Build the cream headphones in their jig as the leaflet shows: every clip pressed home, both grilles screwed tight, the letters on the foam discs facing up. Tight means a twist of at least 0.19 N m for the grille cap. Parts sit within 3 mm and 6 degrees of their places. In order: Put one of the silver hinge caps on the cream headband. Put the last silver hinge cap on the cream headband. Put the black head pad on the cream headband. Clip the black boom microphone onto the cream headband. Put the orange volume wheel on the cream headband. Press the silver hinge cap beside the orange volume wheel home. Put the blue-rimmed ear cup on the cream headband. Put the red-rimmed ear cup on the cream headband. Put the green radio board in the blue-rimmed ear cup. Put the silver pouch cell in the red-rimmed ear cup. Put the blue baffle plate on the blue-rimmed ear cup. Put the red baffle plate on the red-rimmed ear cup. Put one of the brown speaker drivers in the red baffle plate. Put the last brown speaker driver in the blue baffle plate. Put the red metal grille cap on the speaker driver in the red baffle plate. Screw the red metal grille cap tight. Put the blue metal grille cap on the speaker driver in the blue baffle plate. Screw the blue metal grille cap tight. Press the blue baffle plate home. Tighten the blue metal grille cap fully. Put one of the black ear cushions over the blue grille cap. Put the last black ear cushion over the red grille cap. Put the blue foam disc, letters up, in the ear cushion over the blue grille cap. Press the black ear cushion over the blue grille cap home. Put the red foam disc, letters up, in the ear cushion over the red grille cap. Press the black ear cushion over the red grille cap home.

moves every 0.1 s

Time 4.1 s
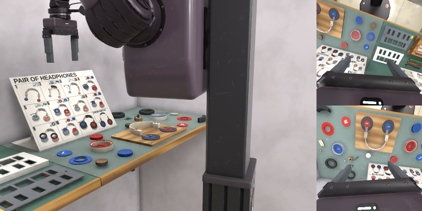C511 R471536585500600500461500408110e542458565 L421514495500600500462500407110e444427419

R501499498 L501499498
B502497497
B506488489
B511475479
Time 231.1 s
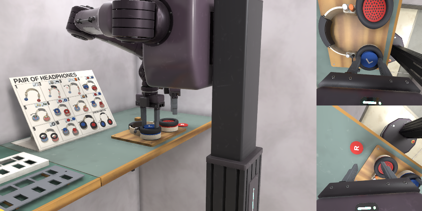C511 R516578584500600500504500400070e585489593 L490583542500600500581500442052e439484496

hold
hold
L500500499500500500515
L500500499500500500509
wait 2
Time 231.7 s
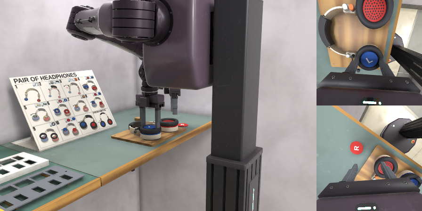C511 R516578584500600500504500400070e585489593 L490583542500600500581500442066e439484496

hold
L501500498
hold
hold
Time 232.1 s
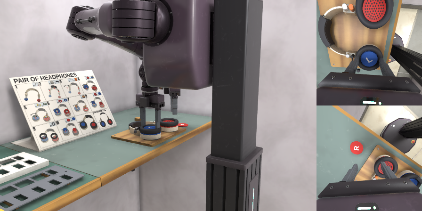C511 R516578584500600500504500400070e585489593 L490583542500600500581500442061e439484496

hold
hold
R505502504 L497494494
R510505509 L492489488
R516509515 L482488477
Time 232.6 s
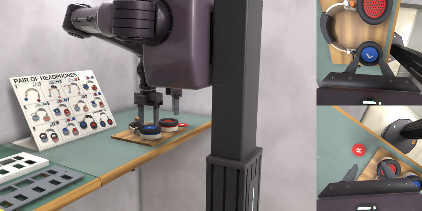C511 R518579586500600500504500400070e587488592 L488580540500600500581500442061e437483494

R520514520 L473491466
R519517519e513499491 L469495462
R515518515e508501494 L471497463
R509515509e503501498 L478498471
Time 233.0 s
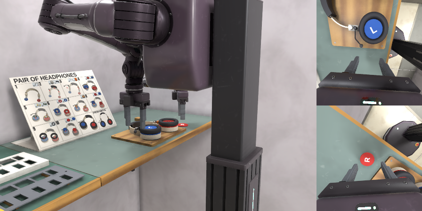C511 R526587595500600500504500400070e593488588 L475578523500600501581500442061e424480481

R505512504 L485499480
R502508501 L491501487
R501505499 L495501492
hold
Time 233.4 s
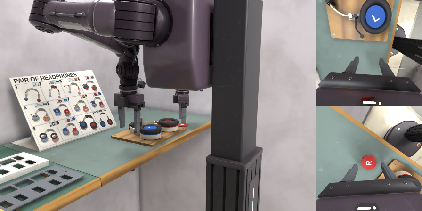C511 R527591596500600500504500400070e592488589 L471578518500600500581500442061e420479474

hold
hold
hold
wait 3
R500505500
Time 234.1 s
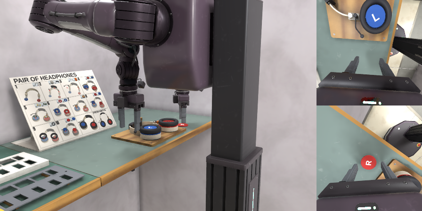C511 R527591596500600500504500400070e592488589 L471578518500600500581500442061e420479474

R501511501
R501512500
R500508499
R500504499
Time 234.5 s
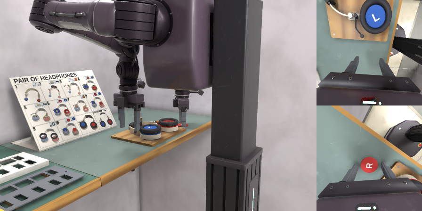C511 R527596596500600500504500400070e590489590 L471578518500600500581500442061e420479474

hold
hold
R501499499500500500460 L500499498
R501499499500500500460
R500499499500500500460
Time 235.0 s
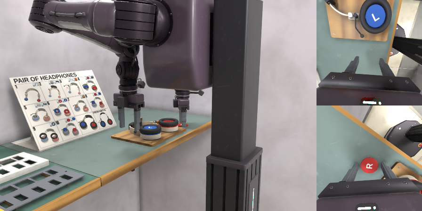C511 R527596596500600500504500400070e590489590 L471578518500600500581500442061e420479474

hold
R500499498500500500460
R500499498501500500460
R500499499501500500490
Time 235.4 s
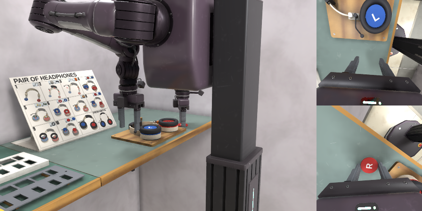C511 R527596596500600500504500400052e590489590 L471578518500600500581500442061e420479474

R501499499500500500490
R501499499500500500490
hold
hold
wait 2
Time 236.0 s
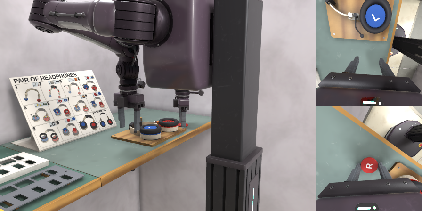C511 R527596596500600500504500400052e590489590 L471578518500600500581500442061e420479474

R499489498
R498478495
R493469487
R487464477
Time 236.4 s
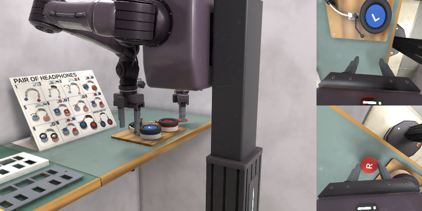C511 R527590595500600500504500400052e592488589 L471578518500600500581500442061e420479474

R479470467
R474480460
R472488457
R474494459e461505521 Le500500500
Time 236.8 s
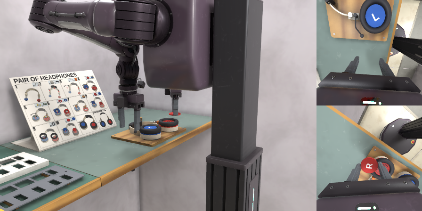C511 R515578578500600501504501400052e583490594 L471578518500600500581500442061e420479474

R480500468
R487503479
R495506488
R500506495
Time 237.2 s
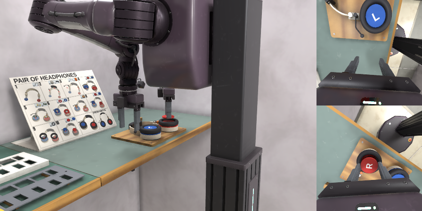C511 R509579568500600500504500400052e572492599 L471578518500600500581500442061e420479475

R501503499
hold
hold
R499499498500501500500
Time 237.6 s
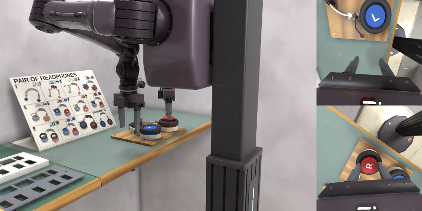C511 R509580568500600500504500400052e572492599 L471578518500600500581500442061e420479475

hold
hold
hold
R501499499
hold
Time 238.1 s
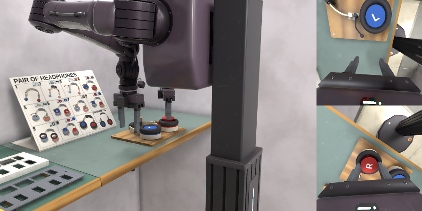C511 R509580568500600500503500400052e572492599 L471578518500600500581500442061e420479474

hold
R500501499
R500503500
R500505500
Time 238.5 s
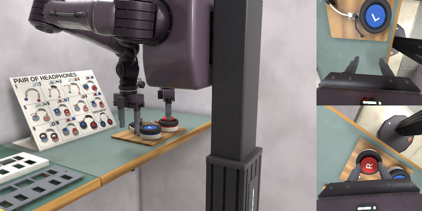C511 R509581569500600500503500400052e572492599 L471578518500600500581500442061e420479474

R501505499
R501503498
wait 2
R500500499500500500514
R500500499500500500509
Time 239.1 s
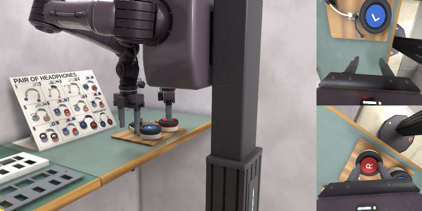C511 R509583569500600500503500400052e572493599 L471578518500600500581500442061e420479474

hold
hold
hold
hold
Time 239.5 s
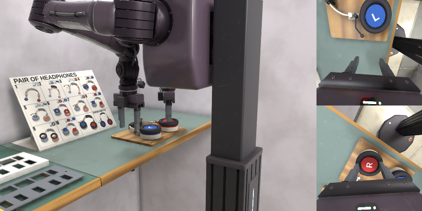C511 R509583569500600500503500400061e572493599 L471578518500600500581500442061e420479474

hold
hold
R500492498 L500490498
R500483499 L500480497e502479497
R500479500 L499476494e504470495
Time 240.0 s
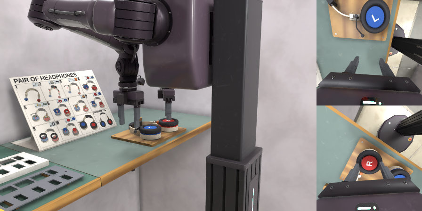C511 R509579569500600500503500400061e572492599 L471574518500600500581500442061e420475474

R501479501 L499477490e501476491
R501479501 L498478489
R500479502 L497478489
R499481507e503482499 L495479484e498481483
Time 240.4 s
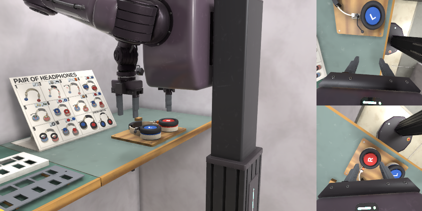C511 R509571570500600500503500400061e574489598 L470565514500600500581500442061e419466468

R499482513e505480498 L493482477e499475477
R500482517e508482496 L493483474
R500486517e506488497 L494485475
R500492516e504493498 L494488478
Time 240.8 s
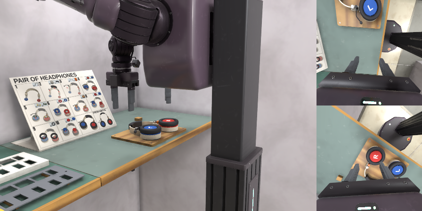C511 R509564576500600500503500400061e577482597 L467557505500600500581500442061e418458457

R500496512e502496499 L495492484
R499498508e500497500 L497495490
R500499504e499498500 L499498494
hold
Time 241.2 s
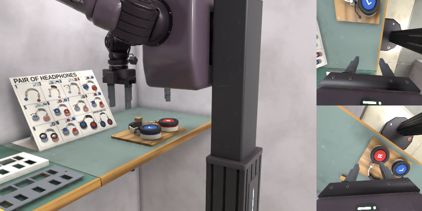C511 R509563581500600500503500400061e578481596 L465554500500600500581500442061e417457451

hold
hold
hold
hold
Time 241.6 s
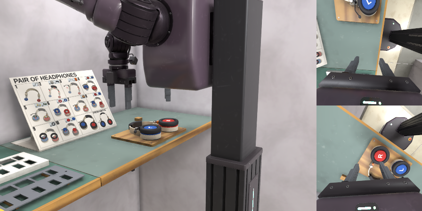C511 R509563581500600500503500400061e578481596 L465554499500600500581500442061e417457451

hold
hold
hold
hold
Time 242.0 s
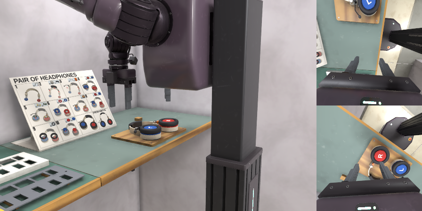C511 R509563581500600500503500400061e578481596 L465554499500600500581500442061e417457451

done
